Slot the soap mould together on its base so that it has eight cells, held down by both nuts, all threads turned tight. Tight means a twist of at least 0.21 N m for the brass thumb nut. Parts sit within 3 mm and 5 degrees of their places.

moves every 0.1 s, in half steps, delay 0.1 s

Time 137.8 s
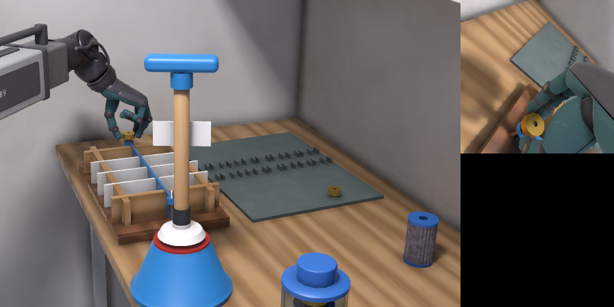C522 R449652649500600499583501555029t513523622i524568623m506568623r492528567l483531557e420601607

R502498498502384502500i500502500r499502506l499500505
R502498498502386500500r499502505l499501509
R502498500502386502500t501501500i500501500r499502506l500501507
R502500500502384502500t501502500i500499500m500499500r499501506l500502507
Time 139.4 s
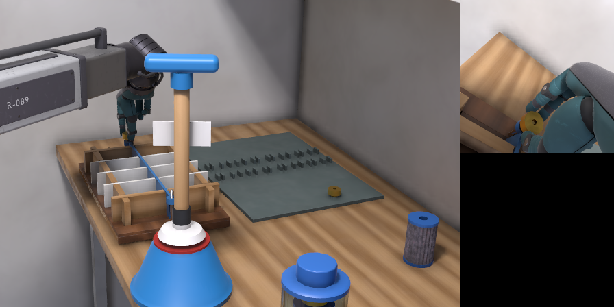C522 R450652649499600499485501599020t514529622i524564623m506564623r492530574l483531565e442601600

R502498500502616498500t504518493i498491497m500491496r500499496l501499496
R502498500502616498500t504518494r500499496l501500496
R502498500502614498500r500499496l500500497
R502498502500614498500t504518494r500499496
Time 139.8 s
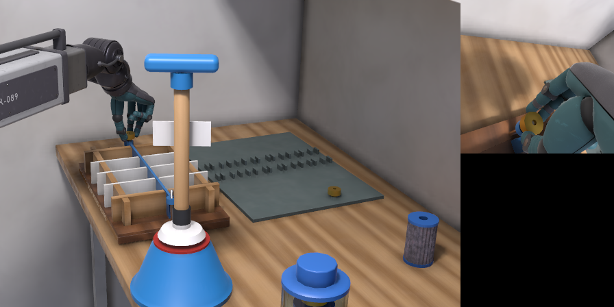C522 R450652649499600499554501584019t514530621i524564623m506563622r492529570l484530560e428601601

R502496502500616498500m500492497r500499496l500500498
R502496502500616498500
R504496503500616498500
R504496503498616498500r500501498
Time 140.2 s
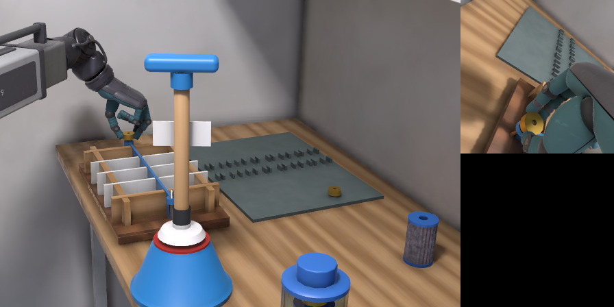C522 R449653649499600501598501519019t514530621i523564622m506564622r492528567l483530557e416601615

R504496503498608498500t504514496i499493499m500494498
R504496503498568500500t502505499i500498500m500498499r500500499
R504498503498518500500t501500500i500501500m500500499r500499501
R504498503498460500500t501499500m500500499
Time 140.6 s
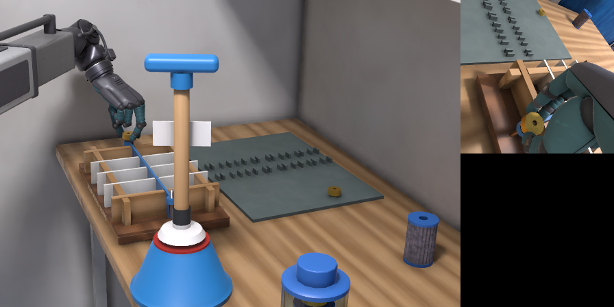C522 R450653649500600501587500451021t512529622i524564623m506565623r492528566l483531557e417601634

R504498501500416500500t501499500i500501500m500501500
R502500498500392500500t501499500i500502500
R502500498500386500500t500498500i500504500m500502500
R502500498500384500500t500498499i500502500
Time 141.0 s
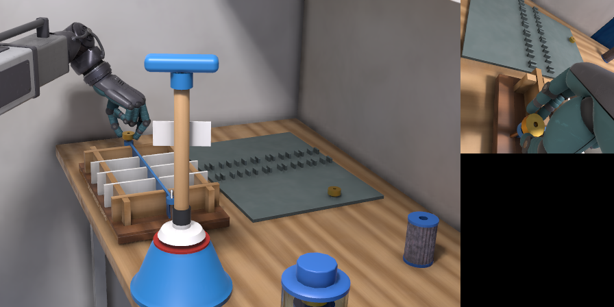C522 R450653650500600500600500507025t514526622i524566623m506566623r492527567l484530557e416601617

R502500498500386500500
R500500498500386500500i500499500
R500500498502384500500i499500500m500502500r500501502l500500502
R502498498502384502500i500501500
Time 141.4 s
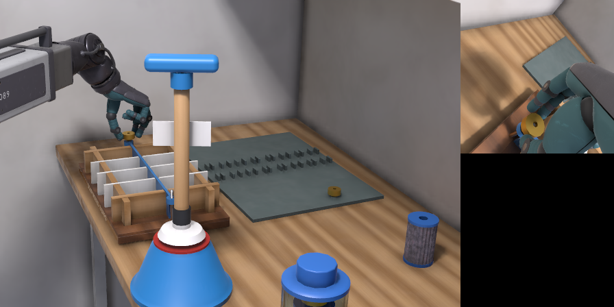C522 R449653650500600499571501571028t514525621i524568623m506568622r492527567l484530557e423601604

R504498499502384502500t501500501r500500503l499501508
R504498501502386502500i501502500m500501500r500500503l499500506
R502500500502384502500i500501500m500499500r499503509l499502511
R502498500500384502500t501504500i500497500m500496500
